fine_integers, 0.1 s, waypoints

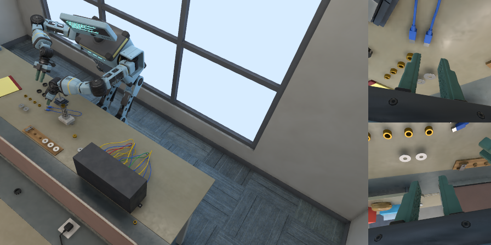R 510 -248 194, 62 13 -77, -20 98 0, 28. L 563 -103 100, 21 -37 -91, 88 47 2, 27. Base. Camera 1348 1387 1568, -62 -30 -72, -55 83 12
50993,-24779,19380,-2496,24381,954,2763,56289,-10333,9958,14234,23461,-2912,2675,0,0,0

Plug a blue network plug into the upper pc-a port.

51041,-24847,19369,-2464,24367,907,2763,56123,-10444,6958,14195,23449,-2908,2675,-2,-5,0
